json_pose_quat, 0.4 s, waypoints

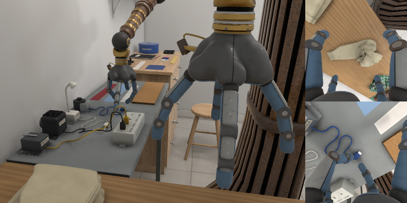R 561 -111 54, 0 0 -100, -99 -10 0, 26, tips 0 -23 179, 146 0 158, 0 23 178, -145 0 158. L 166 600 271, 0 0 -100, 0 -100 0, 195, tips 0 110 179, 110 0 179, 0 -110 179, -110 0 179. Camera 213 1013 484, 16 -92 -35, -98 -18 2
{"right": {"position": [0.561, -0.111, 0.054], "rotation": [0.001, -0.742, 0.670, -0.001], "gripper": 0.026, "thumb": [0.000, -0.023, 0.179], "index": [0.146, 0.000, 0.158], "middle": [0.000, 0.023, 0.178], "ring": [-0.145, 0.000, 0.158]}, "left": {"position": [0.166, 0.600, 0.271], "rotation": [0.002, 1.000, -0.001, -0.002], "gripper": 0.195, "thumb": [0.000, 0.110, 0.179], "index": [0.110, 0.000, 0.179], "middle": [0.000, -0.110, 0.179], "ring": [-0.110, 0.000, 0.179]}}

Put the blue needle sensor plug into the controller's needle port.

{"right": {"position": [0.560, -0.111, 0.017], "rotation": [0.000, -0.742, 0.670, 0.000], "index": [0.145, 0.000, 0.158], "middle": [0.000, 0.023, 0.179]}}
